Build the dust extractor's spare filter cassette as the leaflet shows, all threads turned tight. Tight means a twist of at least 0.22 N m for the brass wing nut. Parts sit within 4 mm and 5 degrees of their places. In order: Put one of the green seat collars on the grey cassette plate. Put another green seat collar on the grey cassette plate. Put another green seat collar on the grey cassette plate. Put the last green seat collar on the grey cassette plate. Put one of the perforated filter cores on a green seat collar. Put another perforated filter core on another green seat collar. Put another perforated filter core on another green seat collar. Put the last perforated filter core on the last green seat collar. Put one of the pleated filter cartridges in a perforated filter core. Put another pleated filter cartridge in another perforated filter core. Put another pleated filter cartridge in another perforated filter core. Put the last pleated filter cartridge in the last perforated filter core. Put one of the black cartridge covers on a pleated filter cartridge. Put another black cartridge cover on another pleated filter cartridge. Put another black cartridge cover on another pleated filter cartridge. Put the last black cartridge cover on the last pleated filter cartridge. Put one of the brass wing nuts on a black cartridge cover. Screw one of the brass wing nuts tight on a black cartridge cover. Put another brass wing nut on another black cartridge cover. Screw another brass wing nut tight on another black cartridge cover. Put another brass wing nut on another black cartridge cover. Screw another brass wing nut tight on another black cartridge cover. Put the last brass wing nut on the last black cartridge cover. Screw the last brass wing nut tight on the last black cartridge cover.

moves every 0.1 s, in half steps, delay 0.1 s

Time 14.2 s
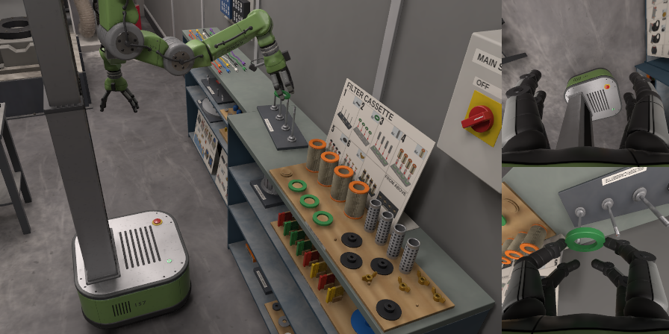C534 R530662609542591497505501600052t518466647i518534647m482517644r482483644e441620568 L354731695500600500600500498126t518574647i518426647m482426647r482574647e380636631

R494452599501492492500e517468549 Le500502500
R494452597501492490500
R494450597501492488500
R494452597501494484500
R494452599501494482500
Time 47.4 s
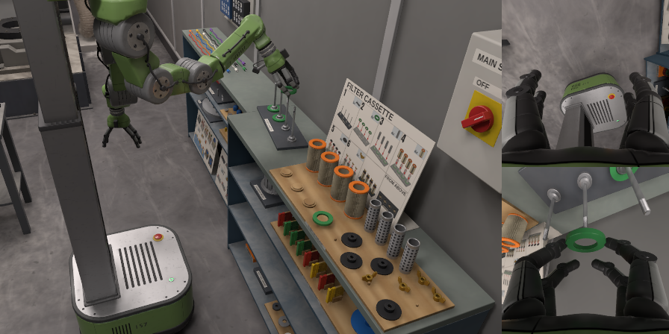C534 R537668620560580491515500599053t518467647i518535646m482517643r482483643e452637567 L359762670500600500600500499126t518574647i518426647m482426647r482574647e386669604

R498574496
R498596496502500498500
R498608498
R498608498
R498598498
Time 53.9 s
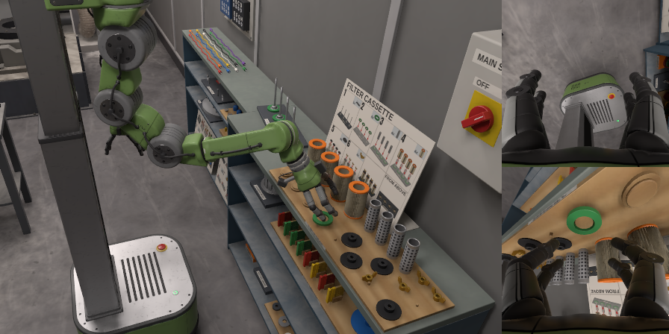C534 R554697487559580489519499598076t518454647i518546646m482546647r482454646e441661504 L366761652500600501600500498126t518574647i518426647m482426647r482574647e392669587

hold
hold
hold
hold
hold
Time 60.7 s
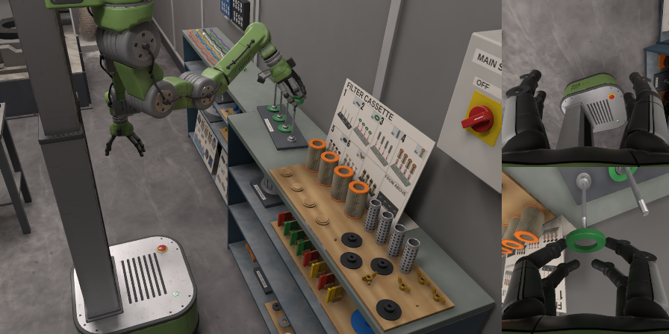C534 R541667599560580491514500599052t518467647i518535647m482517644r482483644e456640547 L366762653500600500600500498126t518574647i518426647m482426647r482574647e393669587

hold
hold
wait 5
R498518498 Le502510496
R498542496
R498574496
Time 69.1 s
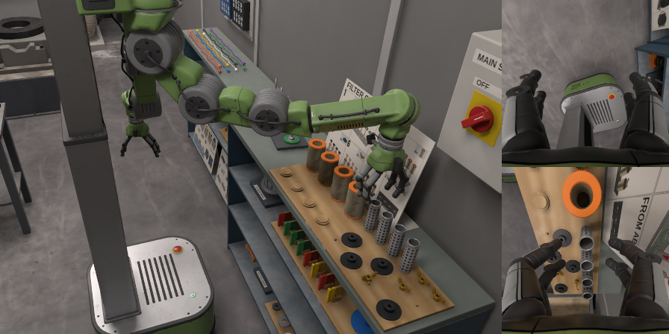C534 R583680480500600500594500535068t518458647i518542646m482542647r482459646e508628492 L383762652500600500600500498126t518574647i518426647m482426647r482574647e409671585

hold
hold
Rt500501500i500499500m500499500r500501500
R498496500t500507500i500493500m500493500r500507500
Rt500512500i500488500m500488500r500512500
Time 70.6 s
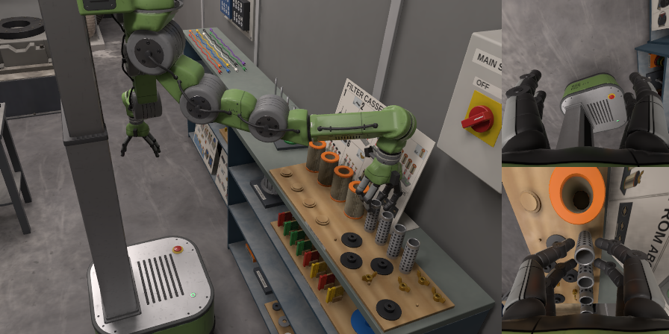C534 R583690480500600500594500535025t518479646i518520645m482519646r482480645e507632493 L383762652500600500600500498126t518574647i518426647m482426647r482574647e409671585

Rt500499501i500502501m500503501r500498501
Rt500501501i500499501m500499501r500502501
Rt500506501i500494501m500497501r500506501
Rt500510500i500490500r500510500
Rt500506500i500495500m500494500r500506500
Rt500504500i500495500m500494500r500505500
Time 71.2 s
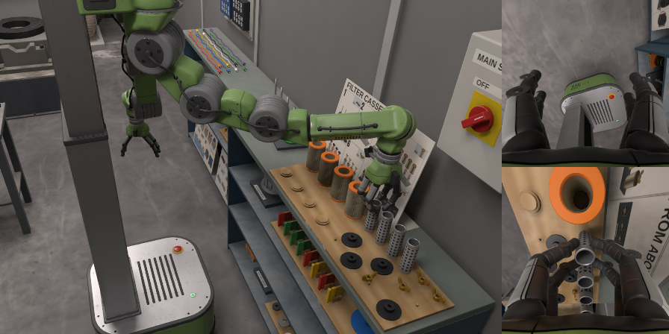C534 R583690480500600500594500535010t518487647i518514647m482516647r482487647e507632493 L383762652500600500600500498126t518574647i518426647m482426647r482574647e409671585

Rt500502499i500498499m500497499r500502499
Rt500506497i500492496m500493496r500509496
Rt500510496i500486494m500488494r500514494
R498494500t500510496i500486494m500487494r500514494
R498478500r500513494
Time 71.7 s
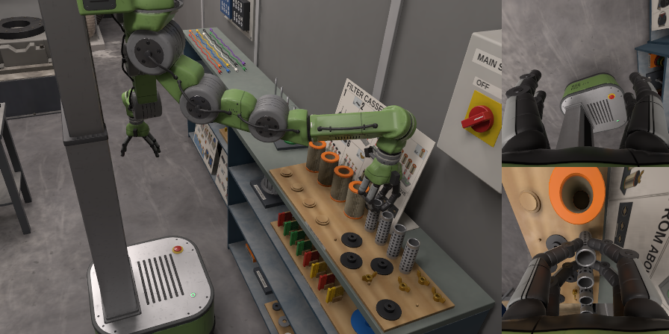C534 R583690480500600500594500535003t519491645i518510645m482511645r482491645e507632493 L383762652500600500600500498126t518574647i518426647m482426647r482574647e409671585

R498454500m500488495
R496424502i500487494r500513494
R495402508i500488495
R491392523t499507497i500487495m500488495
R487396541
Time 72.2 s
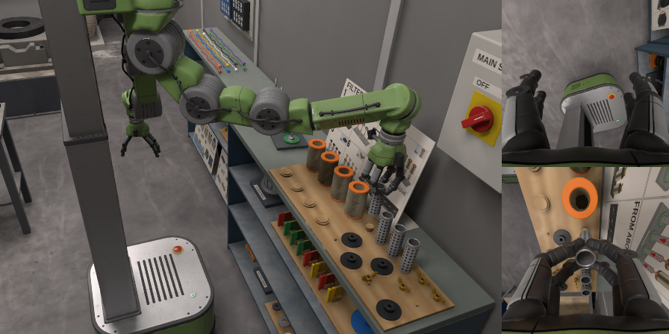C534 R583671482501600500594499535001t519492645i518509645m482510645r482491645e508625494 L383762652500600500600500498126t518574647i518426647m482426647r482574647e409671585

R480408561i500489496m500489496r500512495
R477422580t499506497m500490496e486448539 Le500502500
R472438594t499505498i500491496m500491497r500511496e479452545 Le500504500
R468452600m500492497r500510496e477462548 Le500504500
R467466606t499504498i500492496r500509496e475472550 Le500504500
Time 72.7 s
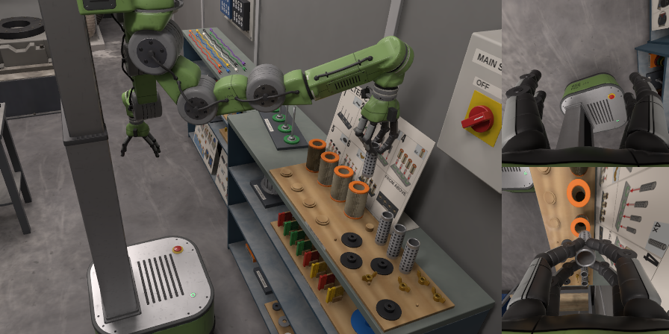C534 R577653502501600500594499535001t519492645i518509645m482511645r482490646e503614503 L383762652500600500600500498126t518574647i518426647m482426647r482574647e410672585

R467474610t499504498i500493497m500493497r500508496e479480549
R467482610t499503499i500494498m500494498r500507497e481490551
R467486610e483496549
R467490608r500508497e483494549 Le500502500
R467488610
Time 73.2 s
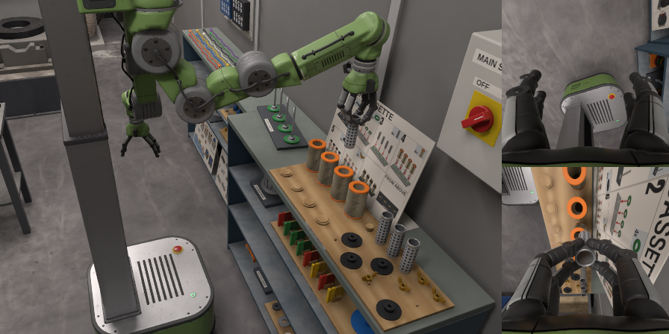C534 R569648530501600500594500535002t519492646i518510646m482511646r482490646e498611516 L383762652500600500600500498126t518574647i518426647m482426647r482574647e410672585

R467488608i500494498m500495498r500507498
R467488608t499502499i500495498r500506498
R469490606i500496498m500496498
R469488606r500505498e491486551 Le500502500
R467488608t499502499i500497499m500497499e491482553
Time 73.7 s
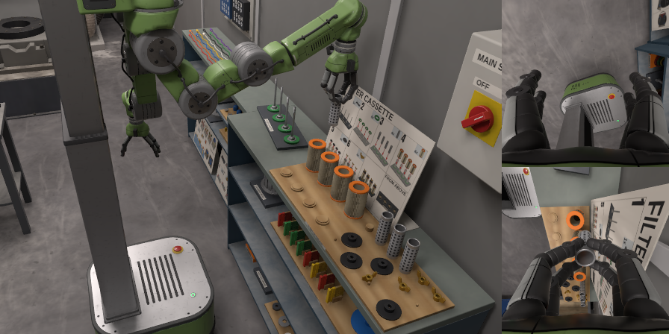C534 R562646559500600499594500535002t519491646i518510646m482511645r482490646e495609530 L383762652500600500600500498126t518574647i518426647m482426647r482574647e410672585

R467488608i500496499m500496499
R467490608i500495498m500495498r500506497
R469496604t499503499i500494498m500494498r500507498e498494556
R473510588e495500548
R478524568r500507498 Le498496500
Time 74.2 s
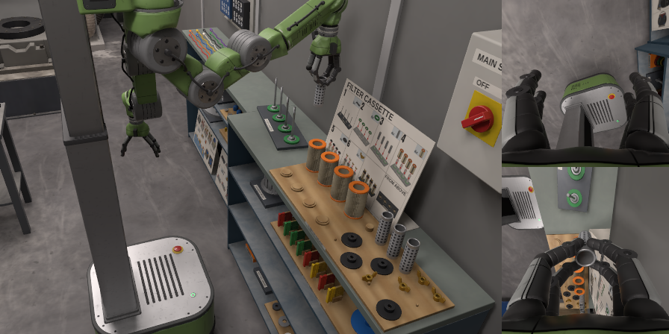C534 R554645586500600499594500535002t519491646i518510646m482511646r482490646e494606544 L383762652500600500600500498126t518574647i518426647m482426647r482574647e410672585

R486528539
R495522514i500496499m500496499r500505498
R498516498t499502499i500497499m500497499r500504498
Rt499501500i500498499m500498499
Rr500503499
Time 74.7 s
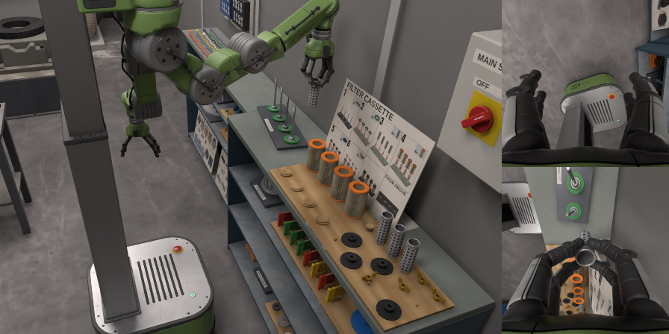C534 R552650592500600500594500535003t519491646i518510646m482512646r482490646e494610547 L383762652500600500600500498126t518574647i518426647m482426647r482574647e410672585

Rt499500500m500498500
Ri500498500m500499500r500502500
Ri500499500
R500498496r500502500
Rm500499500r500501499
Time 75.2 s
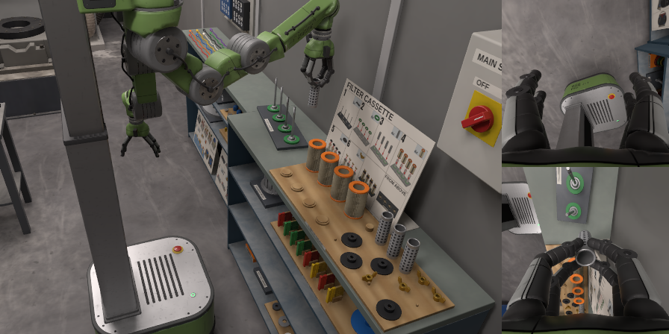C534 R552650592500600500594500535004t519490646i518511646m482512646r482489647e494610547 L383762652500600500600500498126t518574647i518426647m482426647r482574647e410672585

R500498496
Ri500500499
Rt499500500m500500499
hold
Ri500498500m500499499r500502499 B500502500
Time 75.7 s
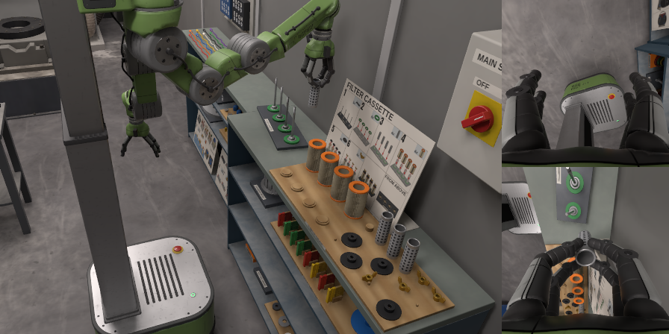C534 R552650592500600500594500535005t519490646i518511646m482513646r482489646e494610547 L383762652500600500600500498126t518574647i518426647m482426647r482574647e410672585

Rt500503499i500495499m500495499r500505499 B500509500
Rt500504498i500493498m500493498r500507498 B500519500
Rm500494498 B500530500
Rt499503499i500495498m500496498r500505498 B499540500
Rt499501500i500497499m500497499r500504499 B499548500
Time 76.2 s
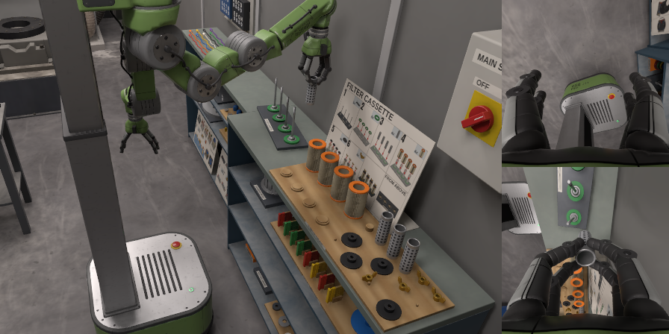C534 R549650601500600500594500535002t519492646i518510646m482511646r482490646e490610557 L379762662500600500600500498126t518574647i518426647m482426647r482574647e405672596

Ri500498499m500498499r500503499 B499554500
Rt499501500i500499500m500499500 B499558500
Rt499501500r500502499 B499561500
Rt499500500i500499500m500499500 B499561500
B499560501
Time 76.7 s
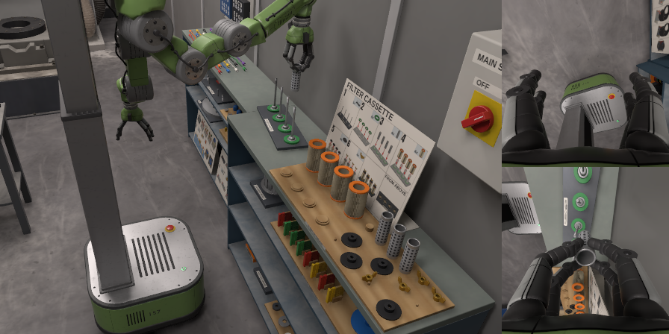C534 R538650630500600500594500535004t519491647i518511647m482513646r482489647e479610585 L368762690500600500600500498126t518574647i518426647m482426647r482574647e395672624

B499558501
Rm500499500r500501500 B499554500
B499548500
Ri500499500 B499540500
B500530500
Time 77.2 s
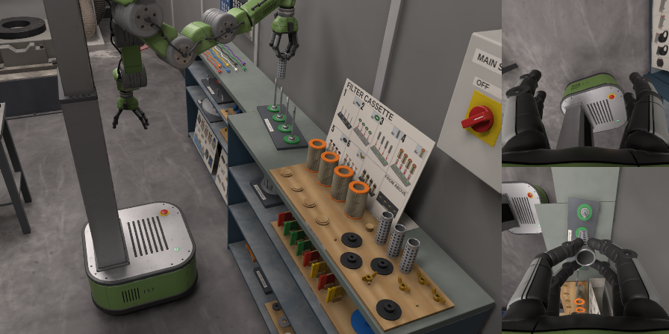C534 R528650656500600500594500535004t519490647i518511647m482513647r482489647e469610610 L358762715500600499600500498126t518574647i518426647m482426647r482574647e385672649

B500520500
hold
hold
hold
hold
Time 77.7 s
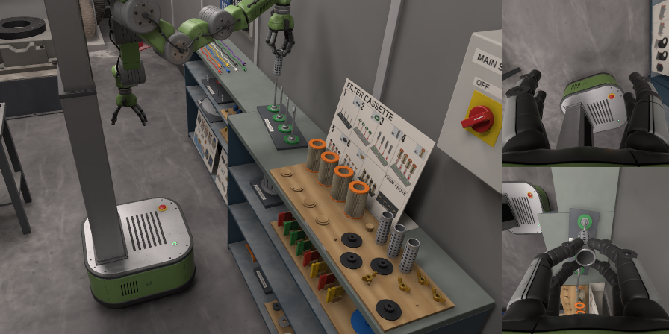C534 R526650659500600500594500535004t519490647i518511647m482513647r482489647e468611615 L356762719500600500600500498126t518574647i518426647m482426647r482574647e383672653

hold
hold
hold
hold
hold
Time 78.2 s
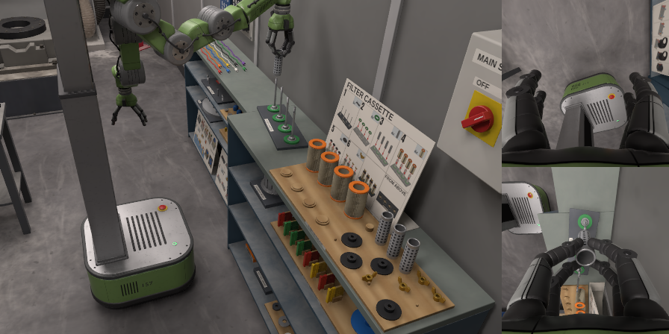C534 R526650660500600500594500535004t519490647i518511647m482513647r482489647e468610615 L356762720500600500600500498126t518574647i518426647m482426647r482574647e383672653

hold
hold
hold
hold
hold
R494510504500500498500
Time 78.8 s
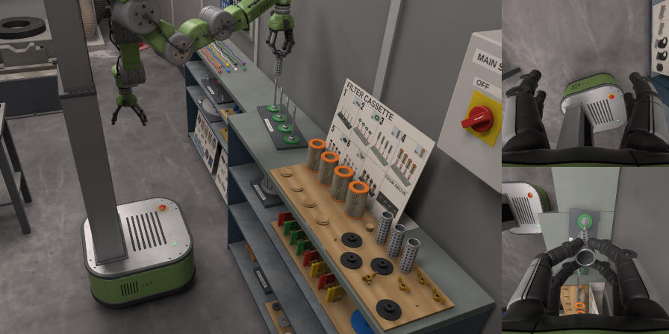C534 R526650660500600500594500535004t519490647i518511647m482513647r482489647e468610615 L356762720500600500600500498126t518574647i518426647m482426647r482574647e383672653

R491524511500500496500
R491552509500500496500
R494576502500500496500
R498598498
R500600498
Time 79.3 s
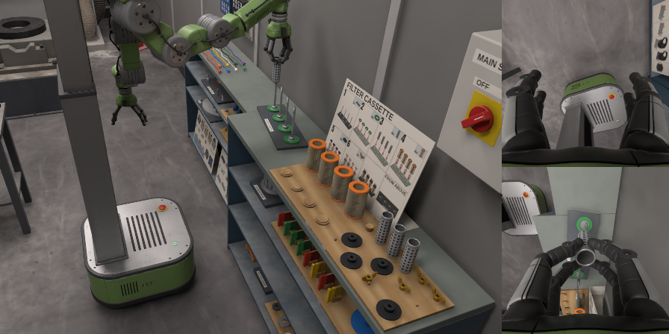C534 R525663662503600499594498535004t519490647i518511647m482513647r482489647e465623615 L356762720500600500600500498126t518574647i518426647m482426647r482574647e383672653

R500594498
R498582496
R498560496
R498538498502500498500
R500522498
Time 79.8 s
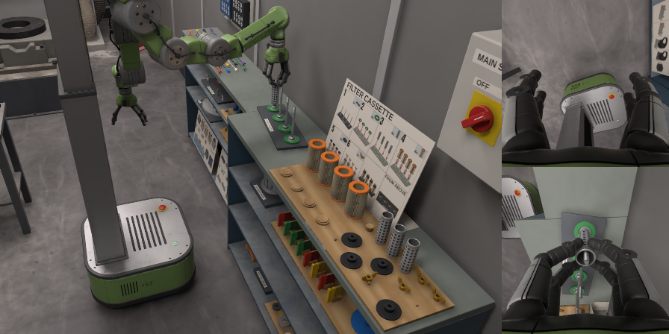C534 R525684662503600499594498535004t519490647i518511647m482513647r482489647e464634614 L356762720500600500600500498126t518574647i518426647m482426647r482574647e383672653

R498518498
hold
R500502498
R500498498
hold
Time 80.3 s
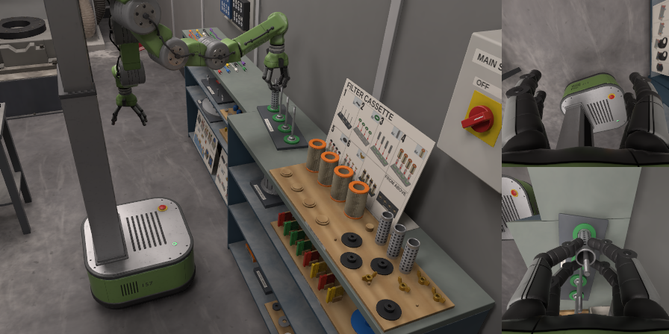C534 R525687662503600500594497535004t519490647i518511647m482513647r482489647e464636614 L356762720500600500600500498126t518574647i518426647m482426647r482574647e383672653

Rm500500499
Rt500496500i500504500m500503500r500497500
R498500498t500488500i500511500m500510500r500489500
Rt500483500i500516500m500514500r500484500
R498502498m500512500
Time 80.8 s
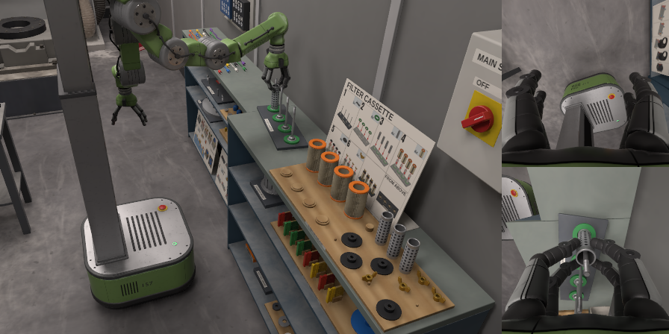C534 R525687662503600500594497535024t519479647i518520647m482521647r482480647e463636614 L356762720500600500600500498126t518574647i518426647m482426647r482574647e383672653

hold
R500494496
R500476496
R500456496
R501436486e506464498 Le500502500
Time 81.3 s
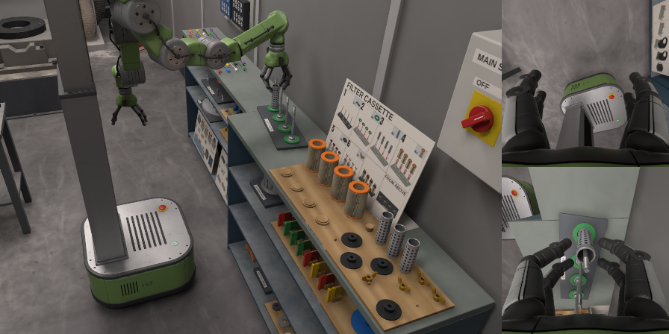C534 R525683662504600500594497535039t519473647i518528647m482528647r482472647e464634614 L356762720500600500600500498126t518574647i518426647m482426647r482574647e383672653

R506426472
R514434441
R521450413
R527470392
R529482386
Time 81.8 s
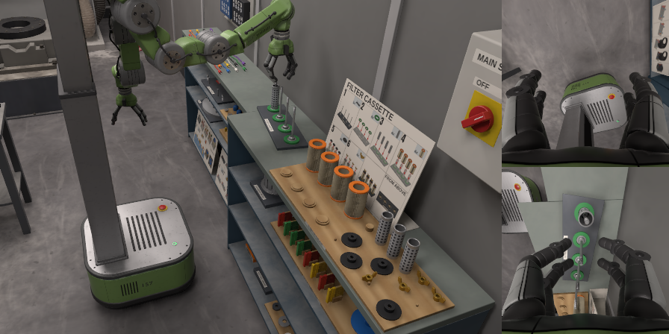C534 R529669645504600500594496535039t519473647i518528647m482528647r482472647e465629605 L356762720500600500600500498126t518574647i518426647m482426647r482574647e383672653

R529492386498500504500
R529498388
R529502388
R529504388e507494449 Le500502500
R527506388
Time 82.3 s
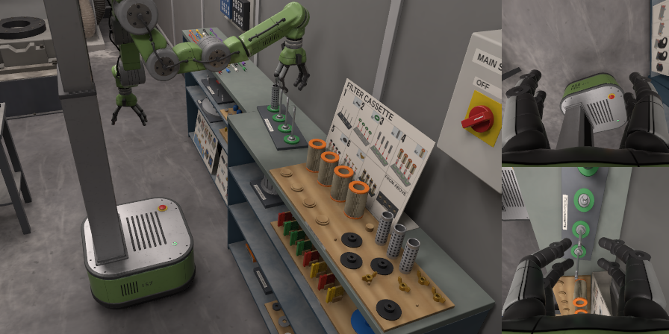C534 R537668617502600500594498535039t519473647i518528647m482528647r482472647e466629592 L356762720500600500600500498126t518574647i518426647m482426647r482574647e383672653

R527508388500500502500
R527508388
R529508390
R529512390
R527514390498500500500
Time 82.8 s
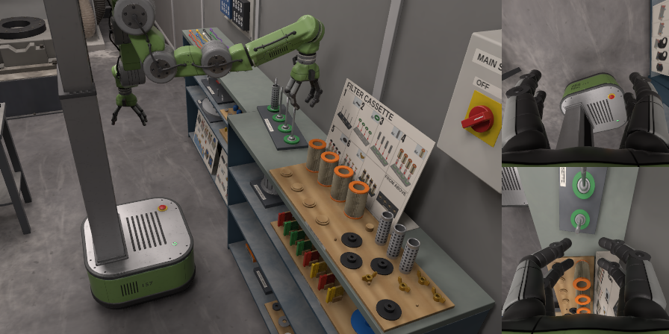C534 R545671588501600501594499535039t519473647i518528647m482528647r482472647e470628579 L356762720500600500600500498126t518574647i518426647m482426647r482574647e383672653

R527512392
R527514390
R527516392498502500500e529488452
R527518394e527482452
R524518406500500500500
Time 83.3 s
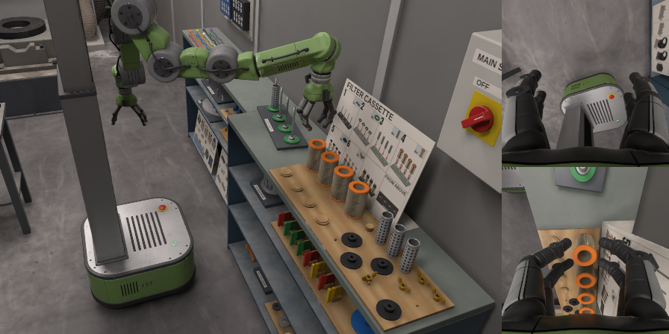C534 R552675560500600500594500534039t519473647i518528647m482528647r482472647e477626567 L356762720500600500600500498126t518574647i518426647m482426647r482574647e383672653

R519518421
R511516447
R506514472
R501508490
hold
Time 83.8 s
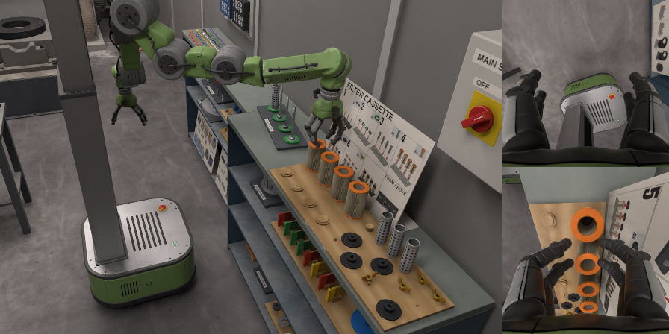C534 R556680547499600501594500535039t519473647i518528647m482528647r482472647e480625560 L356762720500600500600500498126t518574647i518426647m482426647r482574647e383672653

hold
hold
hold
R496498502
R496498504
hold
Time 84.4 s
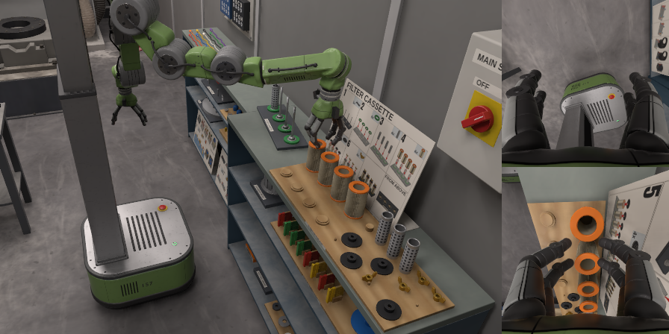C534 R556680547500600500594500535039t519473647i518528647m482528647r482472647e480625560 L356762720500600500600500498126t518574647i518426647m482426647r482574647e383672653

hold
hold
B500498500
B500493500
B500484500
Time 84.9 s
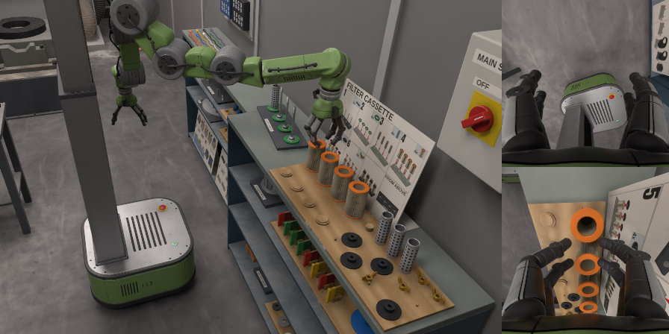C534 R556680547500600500594500535039t519473647i518528647m482528647r482472647e480625560 L356762719500600500600500498126t518574647i518426647m482426647r482574647e383672653

B500474500
B500464501
B500457501
B499450500
B499444500
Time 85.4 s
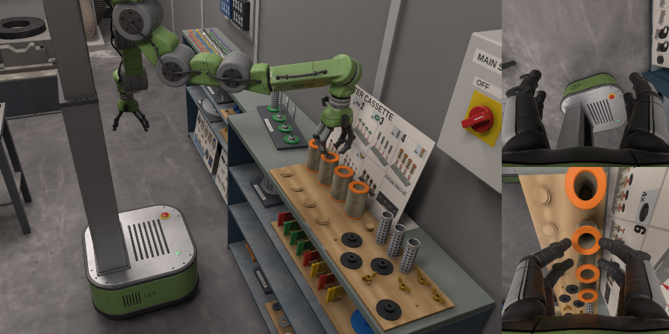C534 R563680529500600500594500535039t519473647i518528647m482528647r482472647e487625542 L363762701500600500600500499126t518574647i518426647m482426647r482574647e390672634

B499439501
B500437501
B500436500
B500436500
B499437500
